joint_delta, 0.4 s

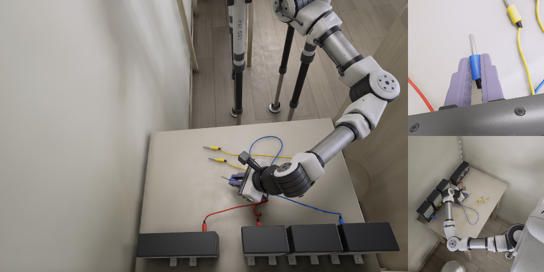R joints -34 73 85 91 71 77 65, 715 -238 67, -29 -57 -76, -89 46 0, 12. Torso joints 688. Base. Camera 949 -243 782, -49 -10 -87, 4 99 -14

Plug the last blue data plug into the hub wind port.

R497512522613646316143488 B500500500
